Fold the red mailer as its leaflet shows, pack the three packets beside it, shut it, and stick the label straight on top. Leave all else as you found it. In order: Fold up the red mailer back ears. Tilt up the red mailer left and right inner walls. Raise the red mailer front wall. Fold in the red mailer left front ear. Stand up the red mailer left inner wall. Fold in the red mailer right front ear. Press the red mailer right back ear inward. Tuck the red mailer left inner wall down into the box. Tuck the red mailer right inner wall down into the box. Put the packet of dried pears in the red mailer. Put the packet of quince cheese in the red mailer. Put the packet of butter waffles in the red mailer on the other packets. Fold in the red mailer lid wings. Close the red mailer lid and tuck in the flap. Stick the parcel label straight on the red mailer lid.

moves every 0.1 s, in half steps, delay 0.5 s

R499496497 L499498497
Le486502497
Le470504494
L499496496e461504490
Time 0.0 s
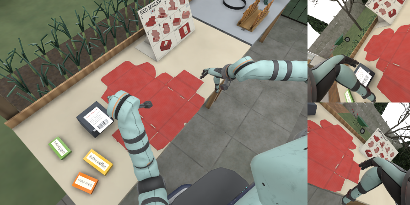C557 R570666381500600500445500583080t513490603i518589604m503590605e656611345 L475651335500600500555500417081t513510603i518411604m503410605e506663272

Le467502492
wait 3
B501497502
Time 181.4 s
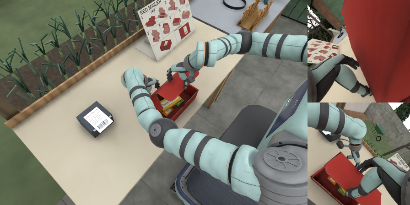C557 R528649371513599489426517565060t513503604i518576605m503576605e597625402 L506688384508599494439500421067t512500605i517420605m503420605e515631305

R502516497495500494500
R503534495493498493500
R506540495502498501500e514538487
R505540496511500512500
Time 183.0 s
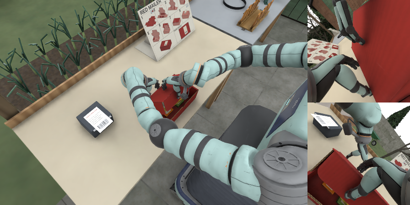C557 R528672371497600503424495565063t513500604i518575605m503576605e607642398 L506688384508599494439500421068t512500605i517420605m503420605e515631305

Rt500505501i500497501
Ri500496501m500496500 Lt500501500
Rm500495500
Rt500504500i500498500m500498500
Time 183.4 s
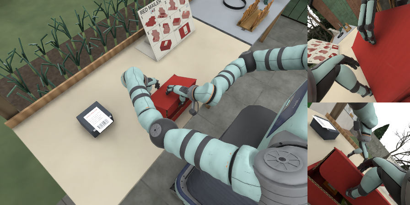C557 R532679368479596519427472562062t513503604i518578605m503578605e612647397 L506688384508599494439500421068t513501605i517420605m503420605e515631305

R501498498t500508500i500495500m500497500
hold
Rt500507500
hold
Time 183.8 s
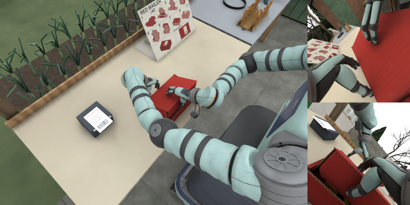C557 R532679368478596519427471562062t513503605i518578605m503578605e612647397 L506688384508599494439500421070t512502605i517420605m503420605e515631305

hold
R506504495491500489500
R512510489480500476500
R510512490476500471500
R505510496476500471500t500506500m500494500
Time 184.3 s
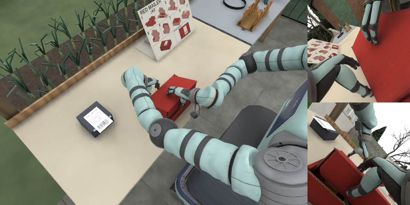C557 R532679368478596519427471563061t513504605i518577605m503578605e612647397 L506688384508599494439500421070t512502605i517420605m503420605e515631305

R501512498475500473500t500508500i500494501e487490501
R501514498477500474500t500509500i500493501
R502516497484500481500t500511500i500493501
R501512498t500505500i500494500m500495500
